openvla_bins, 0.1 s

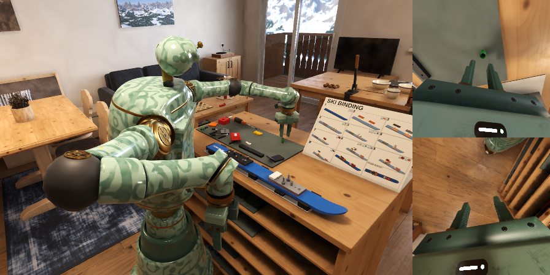R 37 259 660, 4 90 44, 29 -43 85, 54. L 417 -17 1329, 3 90 43, 99 -9 12, 27. Base. Camera 653, -4 -90 -44

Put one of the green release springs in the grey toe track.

128 128 128 128 128 128 125 128 128 128 128 128 128 63 128 128 128
